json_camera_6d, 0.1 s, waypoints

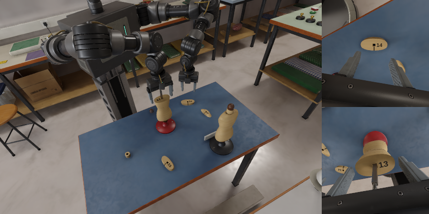R 3 -50 865, 11 70 71, -90 37 -22, 98. L 172 -111 1062, 11 70 71, 96 10 -24, 62. Base. Camera 809, -11 -70 -71
{"right": {"position": [0.003, -0.050, 0.865], "rotation": [0.412, 0.614, -0.673, -0.904, 0.366, -0.219], "gripper": 0.098}, "left": {"position": [0.172, -0.111, 1.062], "rotation": [0.240, -0.708, 0.664, 0.965, 0.097, -0.244], "gripper": 0.062}, "base": [0.000, 0.000, 0.000]}

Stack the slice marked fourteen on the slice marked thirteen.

{"right": {"position": [-0.003, -0.047, 0.841], "rotation": [0.407, 0.614, -0.676, -0.906, 0.366, -0.214], "gripper": 0.098}, "left": {"position": [0.173, -0.095, 1.080], "rotation": [0.119, -0.714, 0.690, 0.987, 0.009, -0.161], "gripper": 0.101}, "base": [-0.001, 0.000, 0.000]}
